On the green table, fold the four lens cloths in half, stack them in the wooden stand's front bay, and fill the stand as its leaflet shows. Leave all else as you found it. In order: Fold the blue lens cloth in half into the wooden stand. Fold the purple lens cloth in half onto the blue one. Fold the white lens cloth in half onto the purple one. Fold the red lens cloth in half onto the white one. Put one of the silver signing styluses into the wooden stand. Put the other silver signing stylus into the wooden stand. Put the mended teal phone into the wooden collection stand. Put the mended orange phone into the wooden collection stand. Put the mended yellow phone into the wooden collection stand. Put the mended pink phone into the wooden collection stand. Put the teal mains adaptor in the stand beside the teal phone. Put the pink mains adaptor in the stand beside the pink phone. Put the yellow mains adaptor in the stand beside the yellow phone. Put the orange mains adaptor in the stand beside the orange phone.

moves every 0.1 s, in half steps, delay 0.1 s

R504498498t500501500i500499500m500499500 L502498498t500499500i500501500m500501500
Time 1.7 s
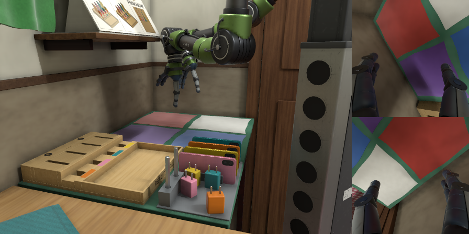C514 R515546579500600500447500585126t500425646i512574647m488574647e576465550 L490546539475588541546548426126t500575645i512426647m488426647e542498456

R506504497t500503501i500498501m500498501 L510500499t500497501i500502501m500502501
R515514494502500502500t500506503i500495502m500495502 L520502500t500493503i500505502m500505502
R525530489504498504500t500502501i500499501m500499501 L536506502500498500500t500498501i500502501m500502501
R540544482506498505500t500510503i500492502m500492502 L552510504500498498500t500490503i500508502m500508502
R553554476509496507500t500500498i500499499m500499499 L568514501t500500498i500501499m500501499
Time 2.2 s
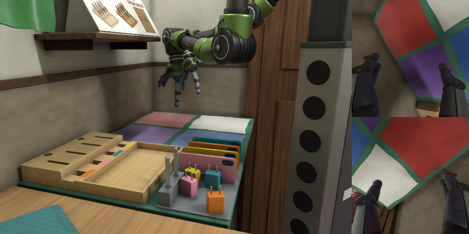C514 R517549578499600501446499584124t500429647i512571648m488571648e580470547 L493546539474588540547548426124t500571647i512429648m488429648e543498455

R566564469509496507500t500500498i500498499m500498499 L581520497502496496500t500499498i500502499m500502499
R577568462511494509500t500500498i500502498m500502498 L587522491i500500498m500500498
R583566459511494509500t500506502i500496501m500496501 L590524486500496496500t500498499i500503499m500503499
R587560457509494509500t500502499i500498499m500498499 L591524482498496496500t500496499i500508499m500508499
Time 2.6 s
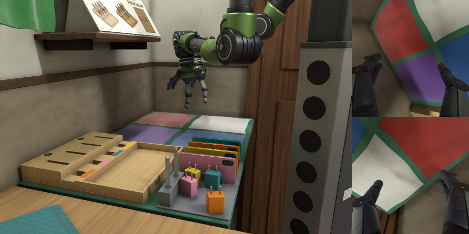C514 R527560573495600506445492583119t500432646i512568647m488568647e594484539 L506550538475588540549548427119t500568646i512433647m488433647e546498448

R589554455509496507500t500503499i500491499m500491499 L589526477498496496500t500495500i500505500m500505500
R594548454509496507500t500507498i500492499m500492499 L587524475496494496500t500492500i500501500m500501500
R596540452509494507500t500504500i500501500m500501500 L584524469497494494500t500490502i500506501m500506501
R598532450509494507500t500511501i500494501m500494501 L582524465497494494500t500497500i500504500m500504500
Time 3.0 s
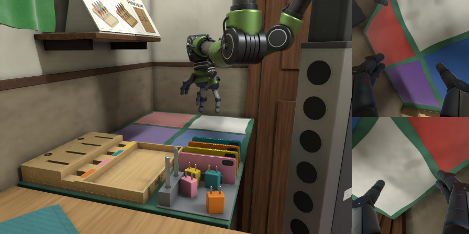C514 R541568566490599511443485581103t500439646i512559647m488559647e611493528 L520554535475589538552546428107t500561646i512438647m488438647e547498442

R600522448511494507500t500502500i500496500m500496500 L579524460497496494500t500496500i500511500m500511500
R602514449511494507500t500510499i500490499m500490499 L577522456494496495500t500492499i500510499m500510499
R602504449511494507500t500507499i500491499m500491499 L574520452494496495500t500493500i500504500m500504500
R602496449509494507500t500509499i500490499m500490499 L570520449494494495500t500499500i500502500m500502500
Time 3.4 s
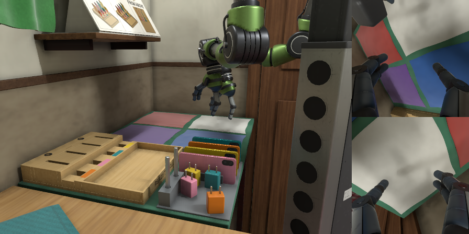C514 R557572558486598517441478578090t500447646i512554647m488554647e629498517 L532558529477591535555542428088t500554646i512449647m488449647e545497435

R602490449509496507500t500507500i500494500m500494500 L564520447494494495500t500495500i500505500m500505500
R600484450510496505500t500516499i500488500m500488500 L561518442492494497500t500491500i500508500m500508500
R600478450510494505500t500505500i500495500m500495500 L557516442492494497500t500496500i500503500m500503500
R594470452510494505500t500504500i500495500m500495500 L551514441492494497500t500488499i500509500m500509500
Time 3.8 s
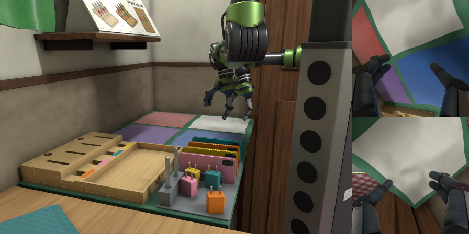C514 R573570550482596521440472575067t500459645i512543647m488543647e647498506 L543561520477592531559539429076t500547646i512454647m488454647e542495428

R585466457508494505500t500503500i500498500m500498500 L544514444492494497500t500496500i500505500m500505500
R568466465508496505500t500508499i500495500m500495500 L535510454494496497500t500496500
R553472474t500503500i500497500m500497500 L526508463494496497500t500498500
R534480484504498502500t500498500 L517504476t500491499i500506500m500506500
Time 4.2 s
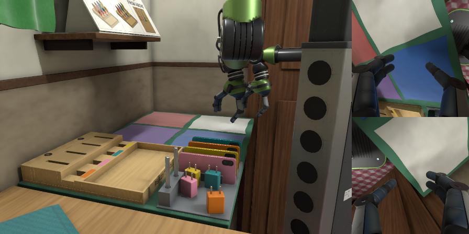C514 R586565543478594525438467571057t500464645i512539647m488539647e661494498 L550563511477593527561536429066t500542646i512459647m488459647e539493424

L509502487t500498500i500503500m500503500
Lt500492499i500507499m500507499
Lt500503500i500500499m500500499
R502500498 Li500499500m500499500
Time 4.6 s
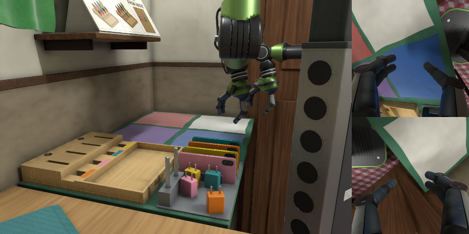C514 R589563542477594526438465571060t500461645i512538647m488538647e664493496 L551563509478594526562534429054t500535645i512464646m488464646e538493423

hold
B500500501
B500502509
B501504522
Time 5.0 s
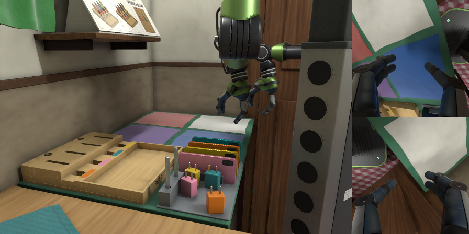C514 R589564542477594526438466570060t500461645i512538647m488538647e664493497 L551563509478594526562534430060t500539645i512462647m488462647e539493422

B502507536
B503510548
B503512559
B503513567
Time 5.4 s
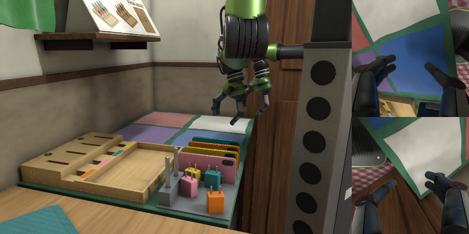C514 R577564539474594523430465562060t500461645i512538647m488538647e655493504 L543563502474594523570534438060t500539645i512462647m488462647e541493413

B502514571
B502514572
B503514571
B503513566
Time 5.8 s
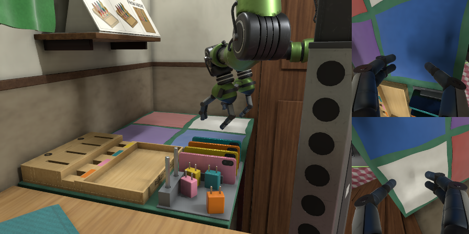C514 R556564529470594517418466546060t500461645i512538647m488538647e640493512 L531563486470594517582534454060t500539645i512462647m488462647e549493398

B502511557
B502509546
B502507534
B501504520
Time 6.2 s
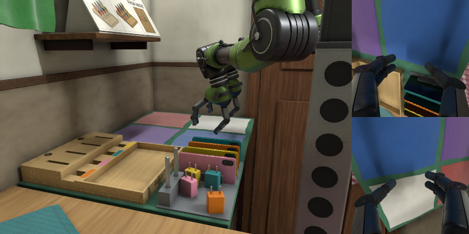C514 R541563519468594512412466532060t500461645i512538647m488538647e629493516 L524563472468594512588534468060t500539645i512462647m488462647e555493390

hold
hold
hold
hold
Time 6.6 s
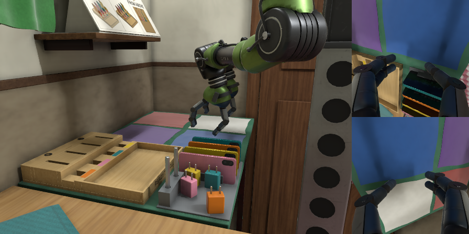C514 R540564518467594511411466530060t500461645i512538647m488538647e628493516 L524563470468594511589534470060t500539645i512462647m488462647e556493389

hold
hold
R500496498 L500496498
R500484500e500486500 L500484500e500486500
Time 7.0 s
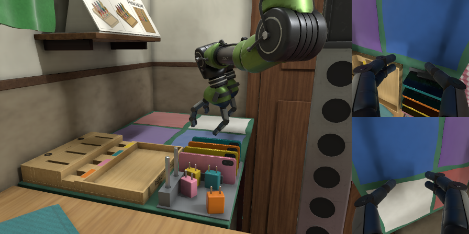C514 R540563518467594511411466530060t500461645i512538647m488538647e628493516 L524563470468594511589534470060t500539645i512462647m488462647e556493389

R502468500e500468500 L502468500e500468500
R502454500e500452500 L502454500e500452500
R502452500e500448500 L502450500e500448500
R500460500e500456500 L500460500e500456500
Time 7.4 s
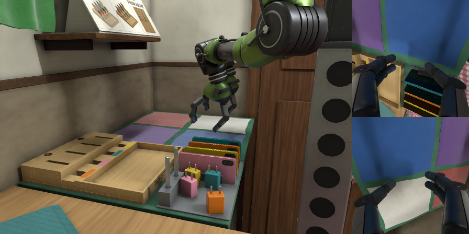C514 R540558518467594511411466530060t500461645i512538647m488538647e628487516 L524558470468594511589534470060t500539645i512462647m488462647e556487389

L500476500
R500488500
hold
hold
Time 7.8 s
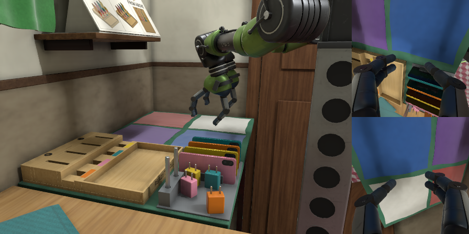C514 R540554518467594511411466530060t500461645i512538647m488538647e628484516 L524554470468594511589534470060t500539645i512462647m488462647e556484389

hold
R498512500498500496500 L498512500498500496500
R496526500497500490500 L496526502497500492500
R492546501494500483500 L493546505494500483500
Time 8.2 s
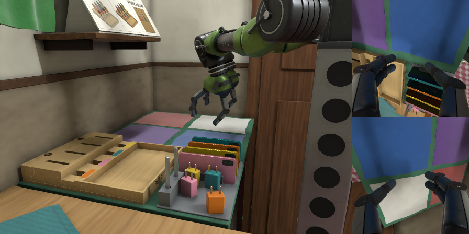C514 R540556518469595510410468530060t500461645i512538647m488538647e626484516 L523556470469595510590532470060t500539645i512462647m488462647e556484391

R488562501492500477500 L491562509492500477500
R488574503491500473500 L491574509491500473500
R490580503491500471500 L491580507491500471500
R494576501491500473500 L493576505491500473500
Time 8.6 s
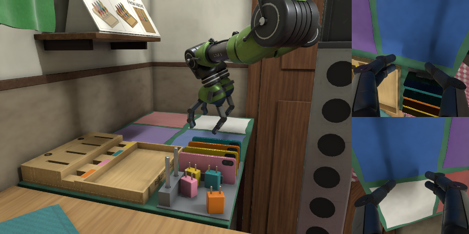C514 R538567518482598506407481531060t500461645i512538647m488538647e615487515 L522567472483598506593518468060t500539645i512462647m488462647e555487400

R496568500491500475500 L496570502493498475500
R498558500492500477500 L498558500492500477500
R500546500494500481500 L500546500494500481500
R500534500496500485500 L500534500496500485500
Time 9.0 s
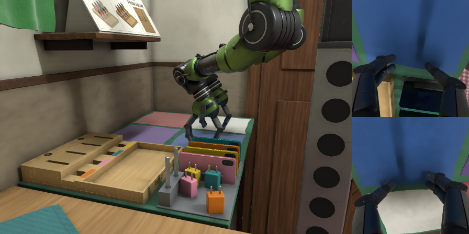C514 R538578518496600501405495532060t500461645i512538647m488538647e603489516 L522578472496600501595504468060t500539645i512462647m488462647e551488409

R500522500 L500522500
L500512500
R502504498
hold
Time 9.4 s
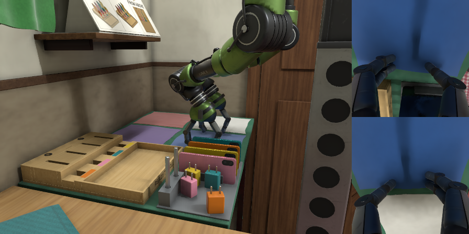C514 R538580518499600500405499532060t500461645i512538647m488538647e600489516 L522581472500600500595500468060t500539645i512462647m488462647e549489412

hold
hold
R500500500
hold
hold
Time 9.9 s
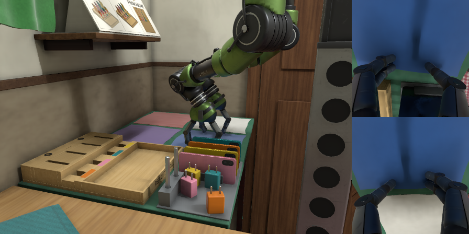C514 R538581518499600500405499532060t500461645i512538647m488538647e600489516 L522581472500600500595501468060t500539645i512462647m488462647e549489412

L502498498
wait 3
L502500498
R502502498 L502502498
R502504498
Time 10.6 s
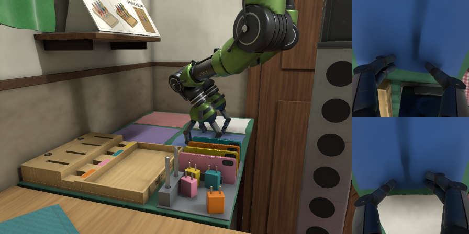C514 R538581518499600500405499532060t500461645i512538647m488538647e600489516 L522581472500600500595501468060t500539645i512462647m488462647e549489412

L502502500
R500504500 L502502500
R502504500
R502506500
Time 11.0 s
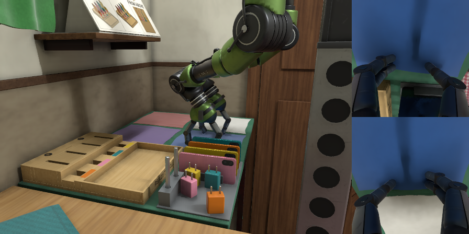C514 R538582518499600500405499532060t500461645i512538647m488538647e599489516 L522581472500600500595501468060t500539645i512462647m488462647e549489412

R502506500 L502502500
R502506498
R502506498
Rt500504500i500497500m500497500 L500502500t500498500i500502500m500502500
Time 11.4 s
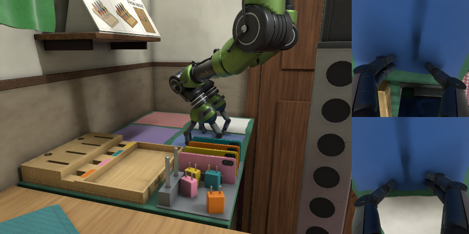C514 R538582518499600500405499532060t500461645i512538646m488538646e599489516 L522581472500600500595501468060t500539645i512462647m488462647e549489412

R502504498t500512499i500491499m500491499 Lt500491499i500507499m500507499
Rt500519497i500486498m500485498 Lt500496500i500503500m500503500
Rt500518496i500485498m500484498 L500502498t500489498i500508499m500508499
Rt500513497i500487498m500485498 L502502498t500499500i500501500m500501500
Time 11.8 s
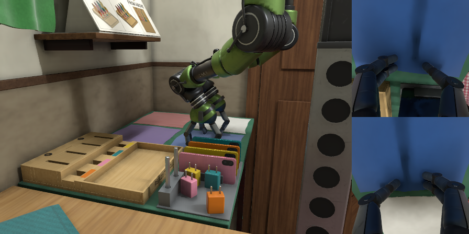C514 R537582518499600500405499532035t500477643i512527645m488530645e599489516 L522582472500600500595501468049t500533645i512466646m488466646e549489413

R506502499t500505499i500493499m500490499 Lt500501500
R504502500t500501501i500497500m500495500 Lm500500501
R502502500t500498502i500499501m500498501 L502502498t500503501m500500501
R502504500t500497502i500501501m500499501 Lt500503501
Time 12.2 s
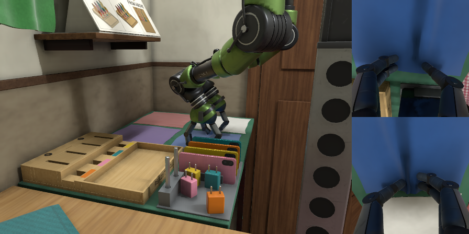C514 R538582518499600500405499532024t500480643i512521645m488522645e599489516 L522582472499600500595501468049t500533645i512467646m488466646e549489413

R502504500500500498500t500497502i500501501m500500501 L502504498t500501501
Ri500502501
L502504498t500501500
Rt500497501i500503501m500502501 Lt500497500i500502500m500503500
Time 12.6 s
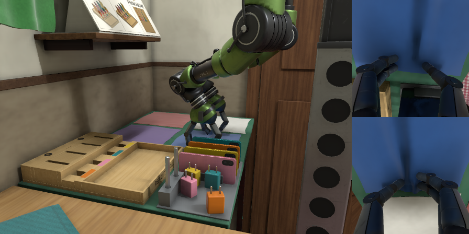C514 R537582518500600500405499532025t500479644i512520645m488521645e598489516 L522582472499600500595501468049t500533645i512467646m488467647e549489413

Rt500494501i500506501m500505501 Lt500490498i500507499m500508499
Rt500491502i500509502m500508502 L502502498t500483496i500512498m500513497
R504504500t500490502i500510502m500509502 Lt500483495i500513498m500515497
Rt500490502i500510502m500510502 L502502498t500491498i500508499m500512498
R502504500t500490501i500511502m500510502 Lt500498500i500504500m500506500
